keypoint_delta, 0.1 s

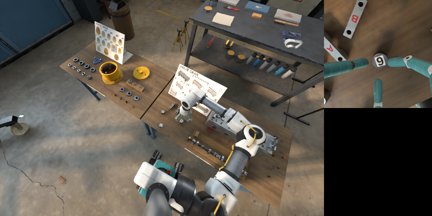R 163 936 367, 0 100 0, -6 0 -100, 38, tips 0 -25 199, 22 13 199, -21 13 199. Base. Camera 1014, 0 90 44, 100 0 0

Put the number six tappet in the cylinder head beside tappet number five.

R500517498501500512500500490t500494500i505502500m494503500 B500500500
